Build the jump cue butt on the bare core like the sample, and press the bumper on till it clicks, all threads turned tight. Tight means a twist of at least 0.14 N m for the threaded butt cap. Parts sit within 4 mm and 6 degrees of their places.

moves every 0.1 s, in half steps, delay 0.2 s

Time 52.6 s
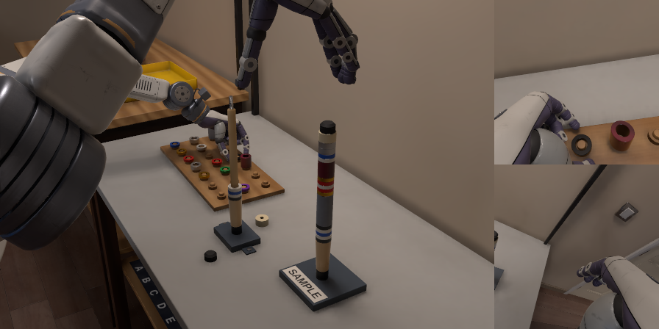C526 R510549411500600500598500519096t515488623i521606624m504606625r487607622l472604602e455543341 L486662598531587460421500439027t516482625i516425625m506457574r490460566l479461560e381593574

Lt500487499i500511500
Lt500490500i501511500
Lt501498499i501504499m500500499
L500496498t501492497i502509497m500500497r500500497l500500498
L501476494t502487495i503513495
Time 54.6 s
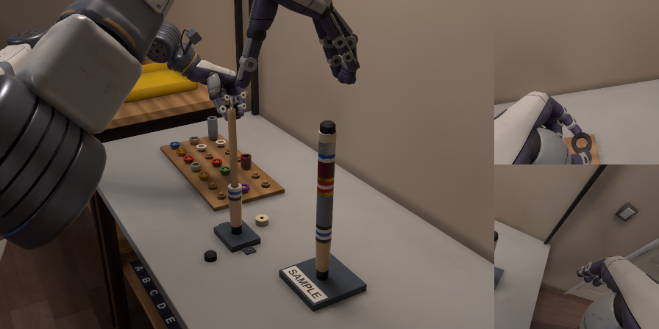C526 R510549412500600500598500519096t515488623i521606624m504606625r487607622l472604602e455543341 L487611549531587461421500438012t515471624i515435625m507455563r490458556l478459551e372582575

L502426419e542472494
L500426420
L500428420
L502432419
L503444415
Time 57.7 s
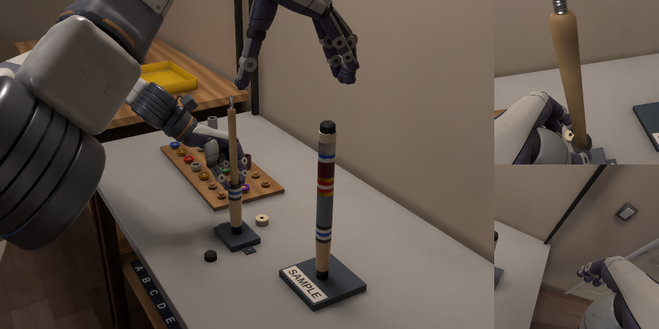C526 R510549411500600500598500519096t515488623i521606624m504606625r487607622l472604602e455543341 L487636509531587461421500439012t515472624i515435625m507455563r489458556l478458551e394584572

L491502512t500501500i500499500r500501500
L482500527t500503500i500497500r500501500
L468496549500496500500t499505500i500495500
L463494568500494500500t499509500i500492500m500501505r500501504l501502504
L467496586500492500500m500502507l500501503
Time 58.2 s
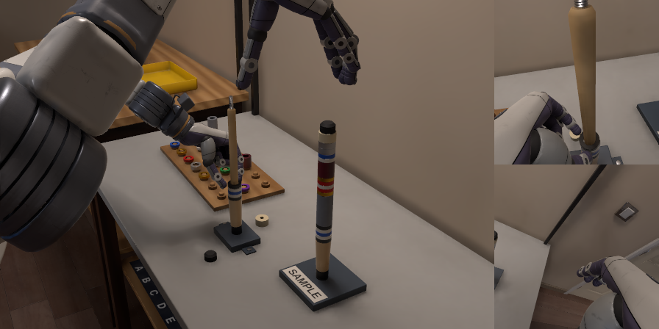C526 R510550411500600500598500519096t515488623i521606624m504606625r487607622l472604602e455543341 L483636515531587461422500438016t515474624i515432625m507455563r490458556l478458551e387585573

L478500600500492500500i500496500m500502507r500501507l501502506
L486502606500492500500m500500506
L489504611500492500500m499500505r500500504l500500503
L489504611500490500500r500500502l500500502
L488504608500490500500r500500502
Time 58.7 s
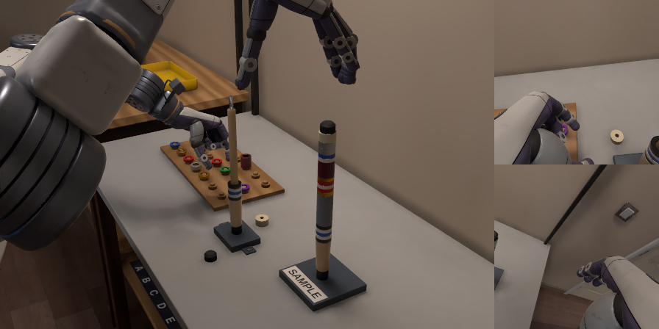C526 R510550411500600500598500519096t515488623i521606624m504606625r487607622l472604602e455543341 L477636540534587463426500432026t515482624i515425625m507456572r490460563l478461557e367586575

L488502608500492500500r500500502
L488504608500492500500l501500501
L489504609500490500500
L489504609502490500500
L489502609502490500500
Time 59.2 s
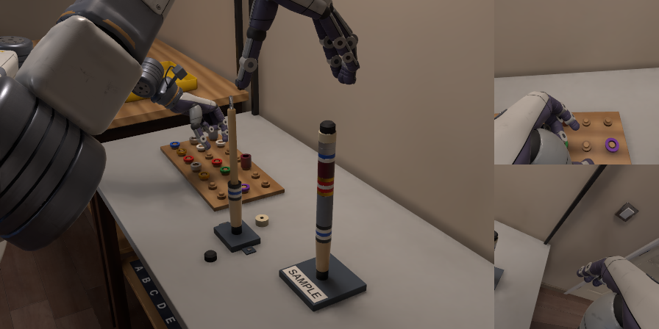C526 R510549411500600500598500519096t515488623i521606624m504606625r487607622l472604602e455543341 L475637569536587465432499427026t515482624i515425625m506457574r490459566l479461559e357586574

L488504608500490500500
L490504605500492500500
L490504607500492500500
L490504607500490500500
L489504609502490500500
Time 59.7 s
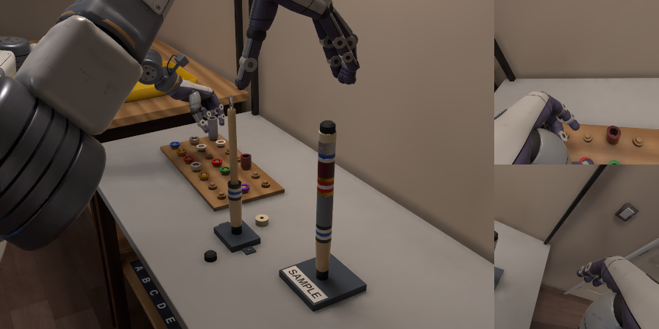C526 R510549411500600500598500519096t515488623i521606624m504606625r487607622l472604602e455543341 L472638597539586468438499422026t515482624i515425625m506457574r490459566l479461559e357586574

L488504608502490500500
L488506608502490500500
Re500498500 L489514603500490500500e548496503
L489524595500492500500
L493538567502494500500
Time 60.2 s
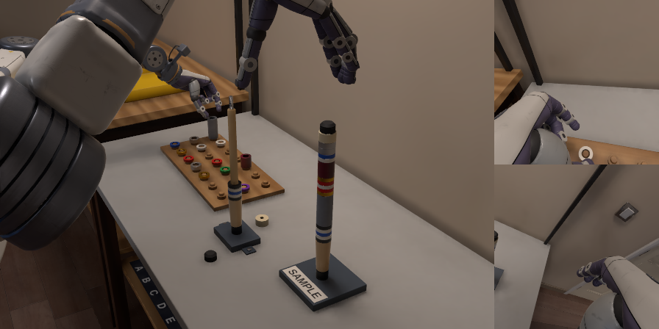C526 R510549411500600500598500519096t515488623i521606624m504606625r487607622l472604602e455543341 L469640625542586472445499417026t515482624i515425625m506457574r490459566l479461559e366587575

L496558534
L499556513
L499546504
L500528500
hold
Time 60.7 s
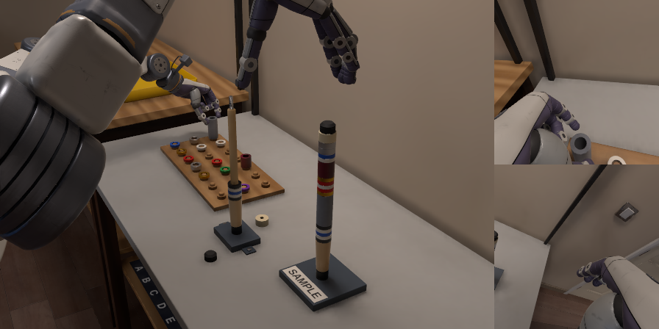C526 R510549411500600500598500519096t515488623i521606624m504606625r487607622l472604602e455543341 L468652635542586473447500415026t515482624i515425625m506457574r490459566l479461559e375589575

hold
hold
L498502499t500488500i500512500
L498504499
Lt500488500i500512500
Lt500492500
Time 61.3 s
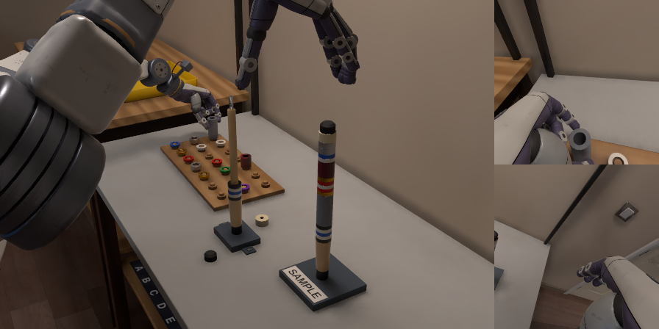C526 R510549411500600500598500519096t515488623i521606624m504606625r487607622l472604602e455543341 L468653635542587473447500415019t515477624i515430626m506457574r490459566l479461559e375590575

Lt501497498i501506498
L502496500t501492497i502511496m500500497r500500497l500500498
L503474493t501487496i502515495
L504448481500502500500t501486496i502512496r500500497l501500497
L507434451500504500500t501485496i502512497m500500497r500500497
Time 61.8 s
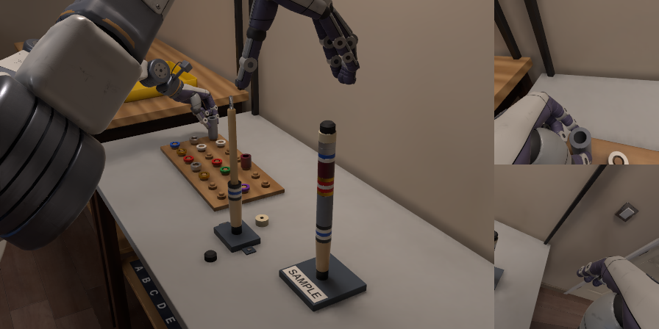C526 R510550411500600500598500519096t515488623i521606624m504606625r487607622l472604602e455543341 L468653635542587473447500415012t515473624i515436625m506457573r490459565l479460558e374589575

L511432423500506500500m500500497l501499498
L515436406500508500500m500500497r500500497l500500498
L515440406500510500500i502513496m500500497l500500498
L515440408500510500500m500500497r500499497l500500498
L515440406498508500500
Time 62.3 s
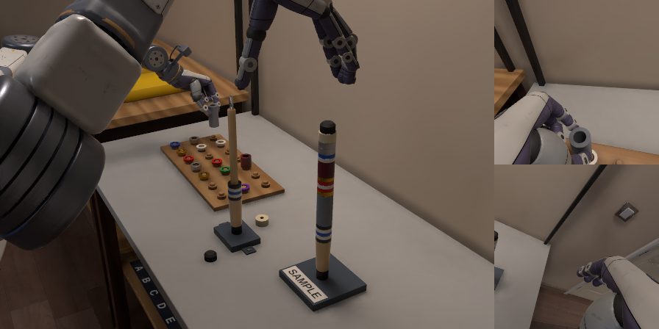C526 R509549411500600500598500519096t515488623i521606624m504606625r487607622l472604602e455543341 L471636618541587472443500418010t515472624i516436625m506456568r490460561l479460555e362586574

L514440404498508500500i501513496m500500497r500499497l500499498
L516438404500510500500
L516438404500510500500
L517440406498510500500m500499498r500499499l500499499
L515440406498508500500
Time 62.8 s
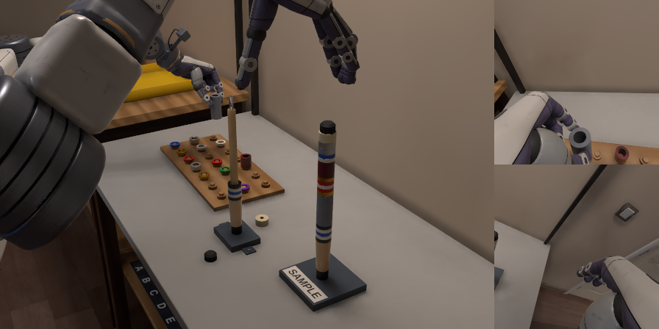C526 R510549411500600500598500519096t515488623i521606624m504606625r487607622l472604602e455543341 L474621593539587469437501422010t515472624i515436625m506456564r490459557l478459552e358585574

L515440406500508500500
L516440404500510500500
L516438404498510500500
L517440406498508500500e537480501
Re504504501 L515440406500508500500e541474501
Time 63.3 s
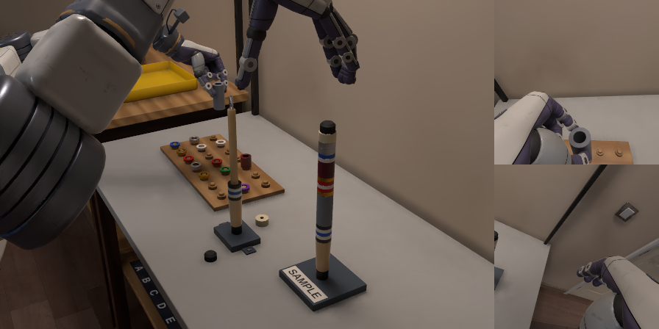C526 R510549411500600500598500519096t515488623i521606624m504606625r487607622l472604602e455543341 L478605568536587466431500427011t515472624i515436625m506455562r490458556l478458551e364583575

L515440406500510500500e543474500
L515440406500510500500e551474498
L517440406498508500500e560468494
L515440406498508500500e559460490
L515440406500508500500
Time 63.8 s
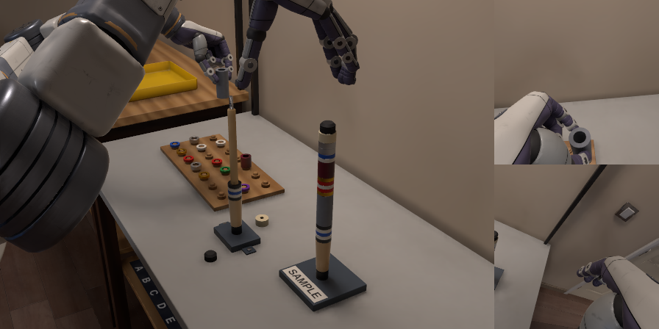C526 R510549411500600500598500519096t515488623i521606624m504606625r487607622l472604602e456543341 L482589543534587463426500433011t515472624i515436625m506455562r490458556l478458551e376576574

L514442404500508500500
L514452404500508500500
L515464408500506500500
L513490425
L508514449e528484487
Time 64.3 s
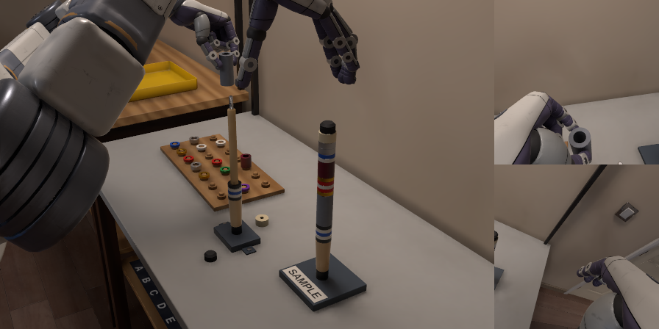C526 R510549411500600500598500519096t515488623i521606624m504606625r487607622l472604602e456544341 L486575518531587461422500438011t515472624i515436625m506455562r490458556l478458551e393565569

L504518474
hold
hold
hold
hold
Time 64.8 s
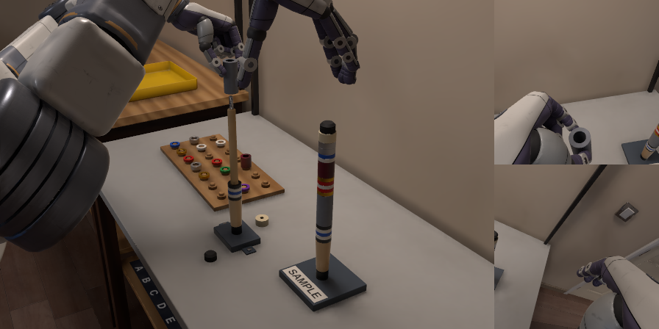C526 R510549412500600500598500519096t515488623i521606624m504606625r487607622l472604602e456543341 L487576509531587461421500438011t515472624i515436625m506455562r490458556l478458551e397563568

L500520500
L498540500
L498550500
L500550500
L500562500
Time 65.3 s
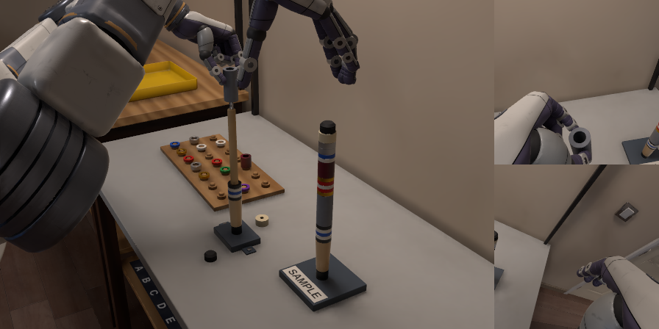C526 R510549411500600500598500519096t515488623i521606624m504606625r487607622l472604602e456544341 L487582509531587461421500438011t515472624i515436625m506455562r490458556l478458551e396566569

L500578500
L500596502e490532509
L500608502e488532509
L500612502e493532506
L500610500
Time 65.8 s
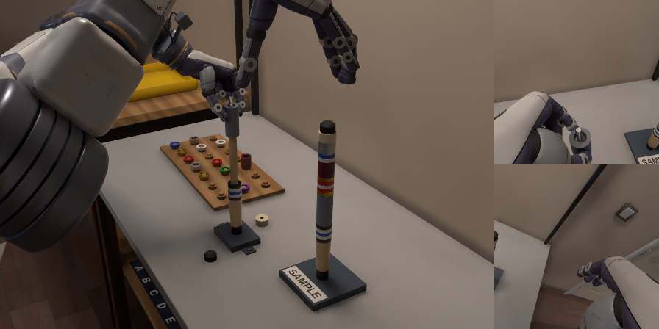C526 R509549411500600500598500519096t515488623i521606624m504606625r487607622l472604602e456544341 L487604509531587461421500438011t515472624i515437625m506455562r490458556l478458551e394574571

L500592500
L500570500
L500538500
hold
hold
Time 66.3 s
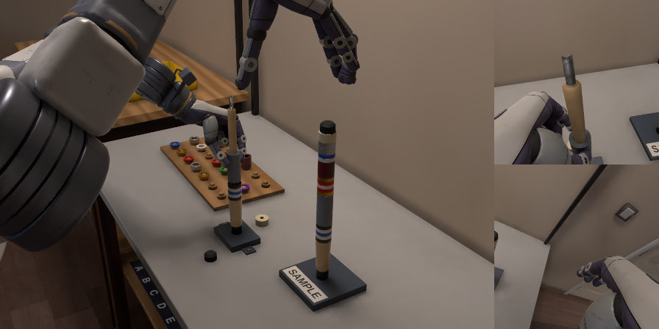C526 R510549411500600500598500519096t515488623i521606624m504606625r487607622l472604602e456543341 L487625509531587461421500438011t515472624i515437625m506455562r490458556l478458551e393581572

hold
L500500502t500490497i502510497
L499500504t500497499i501503499
L491500512t500501500i500499500
L483500525500502500500t500503500i499496500
L469500544500508500500t499504500i499495500
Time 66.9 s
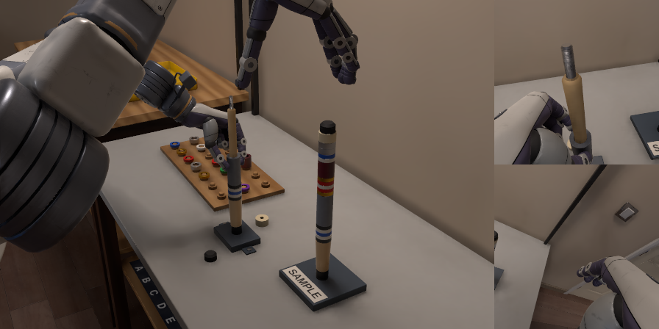C526 R510550411500600500598500519096t515488623i521606624m504606625r487607622l472604602e456544341 L487625510531587461421500438013t516473624i516436625m506455562r490458556l478458551e392581572

L461502563500514500500t500508500i500490500m500501505r500501502l501502502
L461516577500520500500m500501506r500502506l501503503
L469532585500522500500m500500506r500500505l500502505
L476542590500522500500t500502500m500500506r500501503l500501503
L477548594500522500500m500500506r500500502l500500502
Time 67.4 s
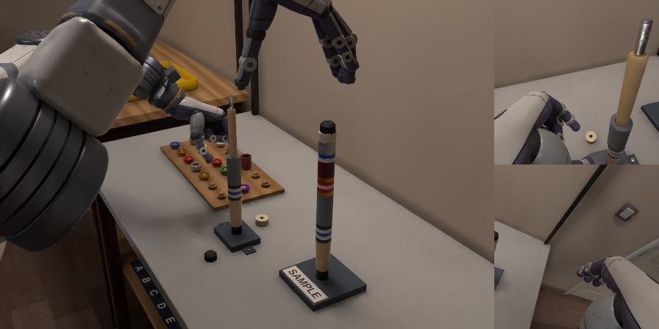C526 R509549411500600500598500519096t515488623i521606624m504606625r487607622l472604602e456544341 L478628526525587457414500449025t515481624i515425625m506456568r490459561l479461554e371584575

L476548592500522500500r500500502l501500502
L476548592500522500500r500499503
L478548591500522500500m500500501r500500502
L480548589502522500500r500500502l500500502
L478548591502522500500
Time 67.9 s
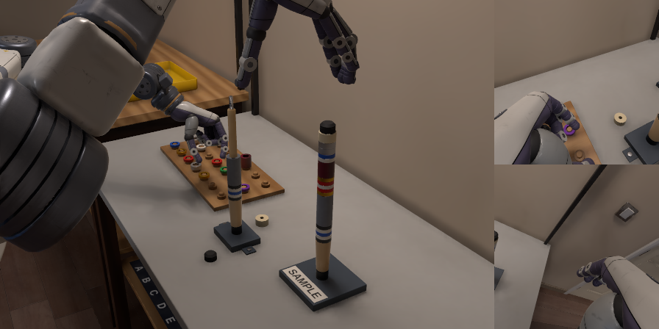C526 R509549411500600500598500519096t515488623i521606624m504606625r487607622l472604602e456544341 L472641550516586452406500467026t515482624i515425625m506456574r490459564l479461558e360586574

L479550587500522500500r500501501
L481558576500520500500l500500501
L485566559502518500500
L490564535
L495554515
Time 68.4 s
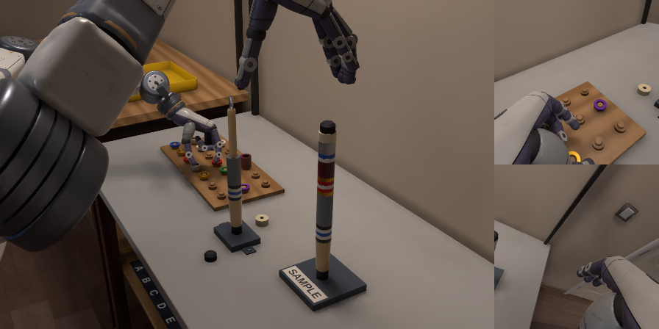C526 R510549411500600500598500519096t515488623i521606624m504606625r487607622l472604602e456544341 L466655571508587450401500484026t515482624i515425625m506457574r490460566l479461559e364588575

L499530502
L500510500
hold
hold
hold
L502502500t500495500i500505500
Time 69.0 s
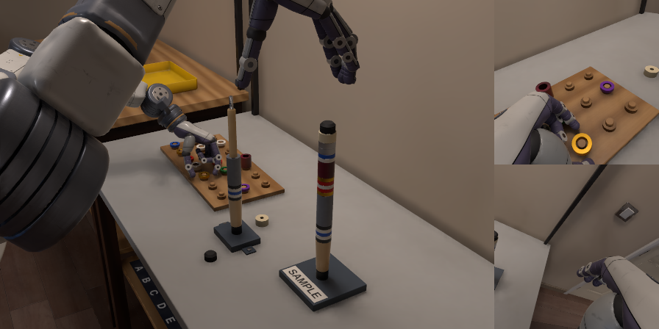C526 R510549411500600500598500519096t515488623i521606624m504606625r487607622l472604602e456543341 L466663573507587451401500486026t515482624i515425625m506457574r490460566l479461560e366589575

Lt500489500i500511500
L501502498t500489500i500511500
Lt499490500i500512500
Lt499493500
L500496500t500497499i500505498
L501472496t501492497i502509496m500500497r500500498l500500498
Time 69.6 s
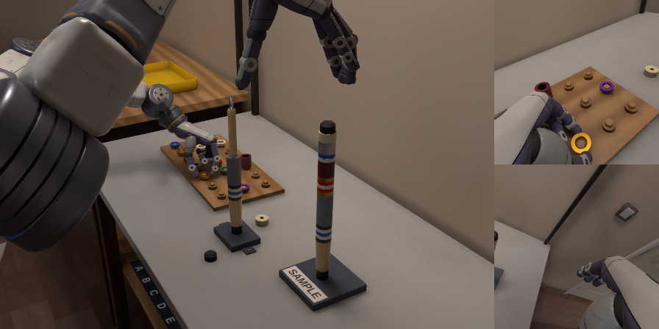C526 R510549411500600500598500519096t515488623i521606624m504606625r487607622l472604602e456543341 L466663573507587451401500486012t515473625i515434626m506457574r490460566l479461560e367589575

L504444489498498500500t502487496i503513495r500500497l501500497
L511420467500492500500t502486496i502512496m500500497
L516410445500484500500t501485496i501513497m500500497r500500497l501499497
L519408434500482500500m500500497r500500497
L523408433500482500500m500500497l500500498
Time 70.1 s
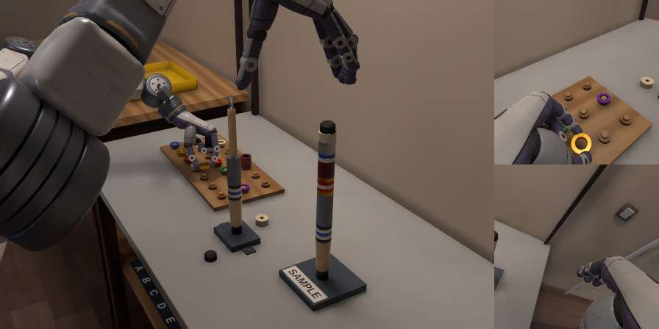C526 R510549412500600500598500519096t515488623i521606624m504606625r487607622l472604602e456543341 L468650568509587451402500482012t515473624i516436625m506456571r491460563l479461557e361587574

L523410433498482500500i502514496m500500497r500500497l500500498
L523410431498480500500
L521410433500480500500m500500497r499499497l500499498
L521410431500482500500
L521410433498482500500m500500497l500499498
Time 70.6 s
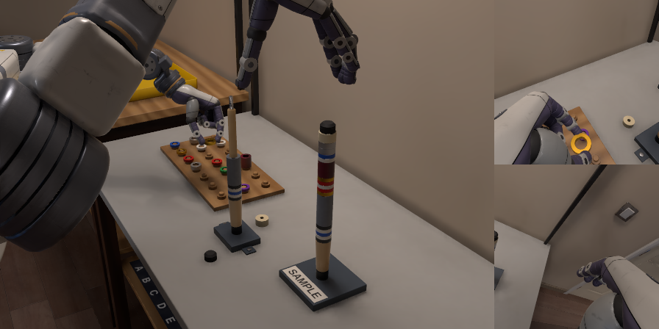C526 R510549411500600500598500519096t515488623i521606624m504606625r487607622l472604602e456543341 L474627550517587453406500465011t515472624i515436626m506456567r491460559l479460554e360585574

L523410431498480500500
L523410431498480500500m500499498r500499499l500499499
L521412433500482500500e565468497
L521410431500482500500
L523412431500484500500r500498499
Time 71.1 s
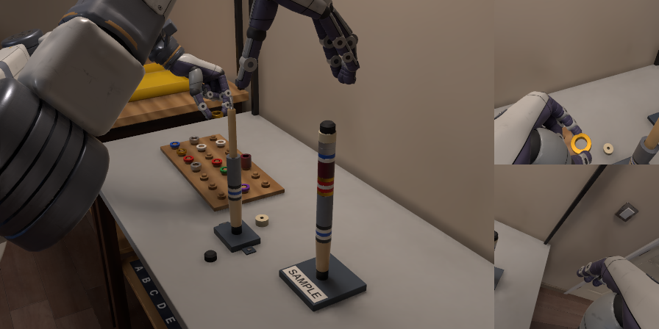C526 R510549411500600500598500519096t515488623i521606624m504606625r487607622l472604602e456543341 L479603533525587457413500450012t515472624i515436626m506456563r490459557l478459551e374581575

L525424424498486500500
L525444422498488500500
L521480433500492500500
L517508451
L509518475
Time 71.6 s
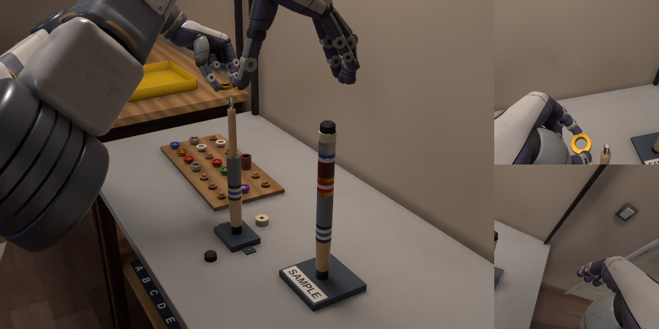C526 R510550411500600500598500519096t515488623i521606624m504606625r487607622l472604602e456543341 L486584514530587460421500439012t515472624i515436626m506455563r490457556l478458551e394571570

L503508493
hold
hold
hold
L500518500
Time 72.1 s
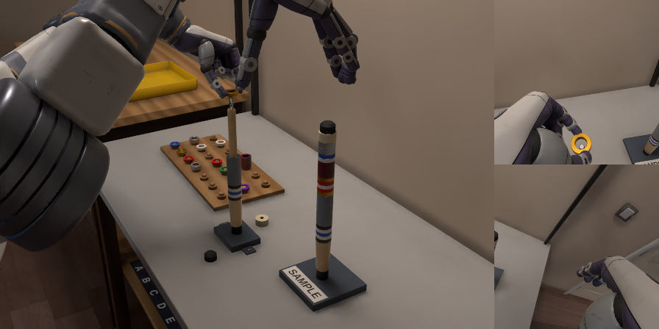C526 R510549412500600500598500519096t515488623i521606624m504606625r487607622l472604602e456544341 L487586509531587461421500438012t515472624i515436626m506455563r490457556l478458551e397571569

L500536500
L500546500
L500544500
L500554500e491512504
L500568500
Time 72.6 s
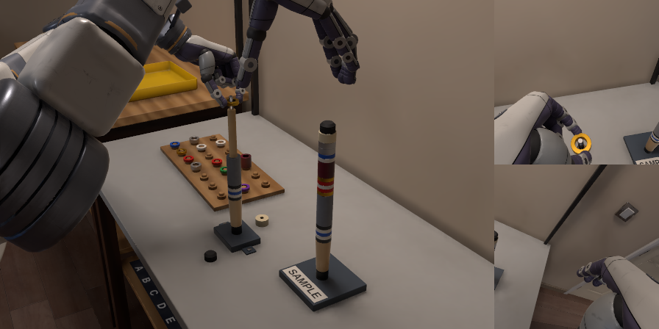C526 R510549411500600500598500519096t515488623i521606624m504606625r487607622l472604602e456544341 L487593509531587461421500439012t515472624i515436626m506455563r490457556l478458551e396574570

L500584500
L500592502
L500578502
L500560500
L500534500t502487497
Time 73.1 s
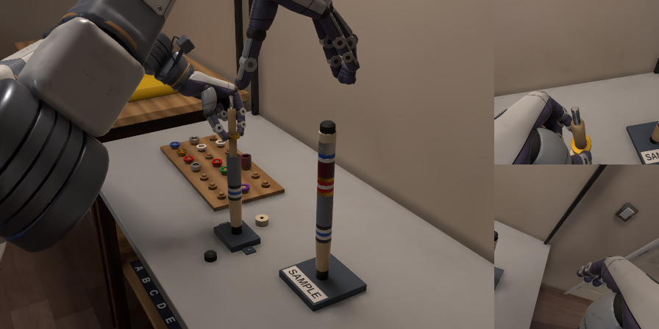C526 R510549411500600500598500519096t515488623i521606624m504606625r487607622l472604602e456544341 L487613509531587461421500439012t515472624i515436625m506455563r490457556l478458551e394581572

hold
hold
hold
Lt501488497i502511497
L499502502t500495499i501505499
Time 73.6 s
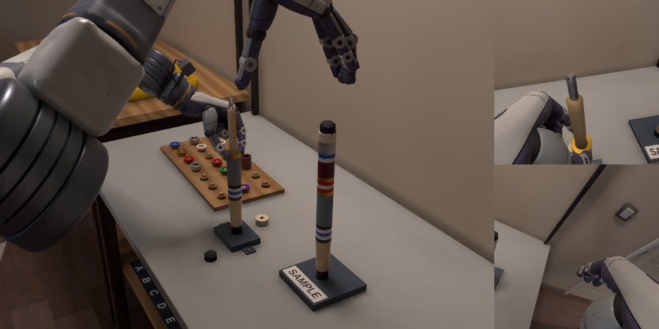C526 R509549411500600500598500519096t515488623i521606624m504606625r487607622l472604602e456544341 L487619509531587461421500439012t516473624i515436625m506455563r490457556l478458551e393582572

L491500512t500501500i500499500
L482500527t500503500i500497500
L469502551t499505500i499495500
L461504569500502500500t499508500i500490500m500501504r500501504l500501501
L467518586500504500500t499506500m500502507l501502505
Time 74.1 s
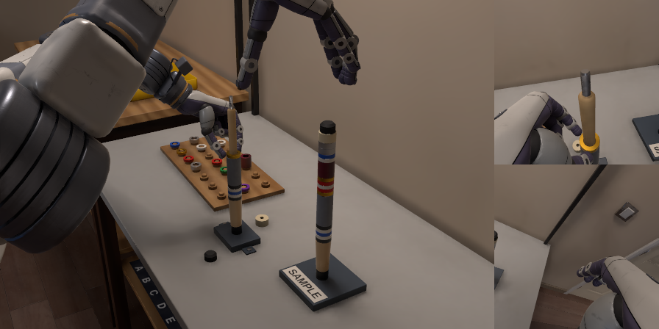C526 R510550411500600500598500519096t515488623i521606624m504606625r487607622l472604602e456544341 L484619515531587461421500438016t516475624i515433626m506455563r490457556l478458551e386583573

L479534595500504500500m500501509r500502507l500501504
L489546601l500501503
L491548603500502500500m500499504r500500503l500500502
L491548601500504500500m500500502r500500502
L489548601m500500502r500500502l501500502
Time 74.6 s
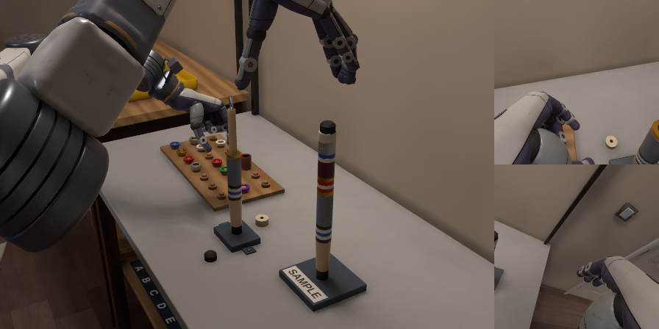C526 R510550411500600500598500519096t515488623i521606624m504606625r487607622l472604602e456544341 L478628539529587460419500441026t515481624i515425626m506457572r490459563l478460556e366586575

L489548601500502500500
L491548601500504500500l500500502
L491548601r500501501
L491548601502502500500
L490548599502502500500
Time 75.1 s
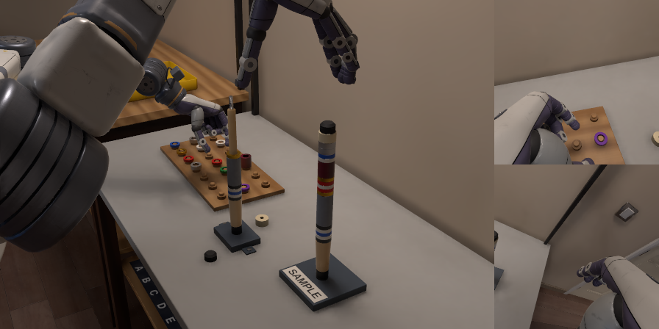C526 R510549411500600500598500519096t515488623i521606624m504606625r487607622l472604602e456544341 L476640565528586458418499443026t515482624i515425626m506457574r490459565l478460559e360586574

L492548596500504500500l501501501
L492558590
L492564572502502500500
L494566545
L497558521e525506502
